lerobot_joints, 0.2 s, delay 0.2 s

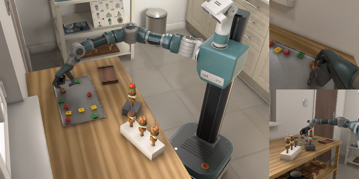R joints 100 76 -109 56 110 -45 12, 584 -612 793, 17 30 -94, 85 -53 -1, 26, tips 17 19 106, 16 75 108, 6 44 74, -10 40 66, -22 39 60. Torso joints 495. Base. Camera 1335 469 1820, -61 -48 -63, -63 78 2
{"j1.pos": 100.2, "j2.pos": 75.7, "j3.pos": -108.8, "j4.pos": 55.5, "j5.pos": 110.0, "j6.pos": -44.7, "j7.pos": 11.7, "grip.pos": 27, "thumb_x.pos": 16.5, "thumb_y.pos": 18.6, "thumb_z.pos": 106.4, "index_x.pos": 16.2, "index_y.pos": 74.9, "index_z.pos": 108.2, "middle_x.pos": 6.4, "middle_y.pos": 43.5, "middle_z.pos": 73.8, "ring_x.pos": -9.9, "ring_y.pos": 40.4, "ring_z.pos": 66.2, "little_x.pos": -21.7, "little_y.pos": 38.6, "little_z.pos": 59.8, "t1.pos": 494.6, "forward.pos": 0.0, "left.pos": 0.0, "turn_left.pos": 0.0}

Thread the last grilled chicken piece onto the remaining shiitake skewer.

{"j1.pos": 97.8, "j2.pos": 73.5, "j3.pos": -108.0, "j4.pos": 51.4, "j5.pos": 113.1, "j6.pos": -44.3, "j7.pos": 8.7, "grip.pos": 27, "thumb_x.pos": 16.6, "thumb_y.pos": 18.6, "thumb_z.pos": 106.4, "index_x.pos": 16.0, "index_y.pos": 74.9, "index_z.pos": 108.1, "middle_x.pos": 6.4, "middle_y.pos": 43.6, "middle_z.pos": 73.2, "ring_x.pos": -9.9, "ring_y.pos": 40.6, "ring_z.pos": 66.1, "little_x.pos": -21.5, "little_y.pos": 38.6, "little_z.pos": 59.9, "t1.pos": 494.6, "forward.pos": 0.0, "left.pos": 0.0, "turn_left.pos": 0.0}
